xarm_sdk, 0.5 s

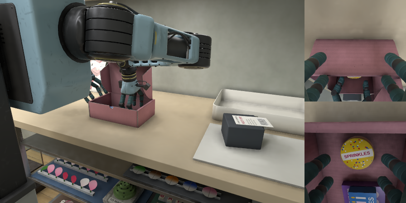R 448 -55 900, 16 0 -99, -99 0 -16, 69, tips 19 -42 131, 19 44 131, -19 41 131, -19 -41 131. L 452 146 927, 1 -59 -80, 100 1 0, 79, tips 19 48 131, 19 -47 131, -19 -48 131, -19 48 131. Base. Camera -280 -493 1223, 85 40 -33, 43 -90 1
right.set_servo_cartesian([448.1, -55.4, 899.8, -170.6, -0.2, -89.9])
right.set_gripper_position(524)
right.move_thumb(18.9, -41.5, 131.1)
right.move_index(18.6, 43.6, 131.1)
right.move_middle(-18.6, 41.4, 131.2)
right.move_ring(-18.6, -41.3, 131.4)
left.set_servo_cartesian([451.8, 146.3, 926.9, 179.9, 36.5, 90.2])
left.set_gripper_position(603)
left.move_thumb(18.5, 48.0, 130.8)
left.move_index(18.6, -47.4, 130.9)
left.move_middle(-18.6, -48.1, 130.8)
left.move_ring(-18.6, 47.7, 131.1)
base.move(0.0, 0.0, 0.0)

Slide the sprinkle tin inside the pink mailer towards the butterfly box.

right.set_servo_cartesian([450.7, -55.0, 886.0, -171.4, -0.1, -90.0])
right.set_gripper_position(512)
right.move_thumb(18.9, -41.8, 131.1)
right.move_index(18.6, 41.8, 131.5)
right.move_middle(-18.6, 41.9, 130.8)
right.move_ring(-18.6, -41.8, 131.4)
left.set_servo_cartesian([451.0, 146.1, 921.3, 180.0, 35.9, 90.1])
left.set_gripper_position(604)
left.move_thumb(18.5, 48.2, 130.8)
left.move_index(18.6, -47.7, 130.8)
left.move_middle(-18.6, -51.0, 131.9)
left.move_ring(-18.6, 49.7, 131.2)
base.move(0.0, -0.1, 0.0)
